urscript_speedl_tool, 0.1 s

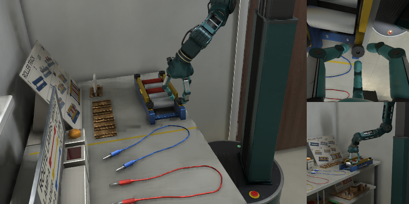R 78 522 1031, 0 100 1, 99 0 -13, 42, tips 0 -29 152, 26 15 152, -25 15 152. Base. Camera 603, -2 46 89, 100 5 0

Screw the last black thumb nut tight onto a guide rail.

speedl(in_tool([0.003, 0.000, 0.024, -0.03, -0.03, -1.77]), a=5)
rq_move(185)
set_thumb([0.000, 0.000, 0.000])
set_index([-0.011, -0.012, 0.000])
set_middle([0.007, -0.009, 0.004])
set_base([0.000, 0.000, 0.00])
